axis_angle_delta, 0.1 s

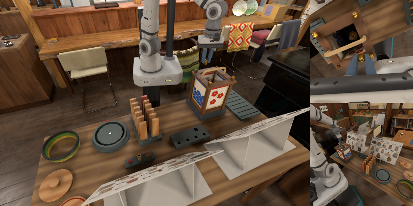R 331 276 327, 1 0 -100, -6 -100 0, 17. Base. Camera 1044 -35 693, -74 4 -67, 7 100 -2

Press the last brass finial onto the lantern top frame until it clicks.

position: -3.0 6.1 -0.5; rotation: 0.90 0.43 0.01 0.6; gripper: 0.0
base: 0.0 0.0 0.0
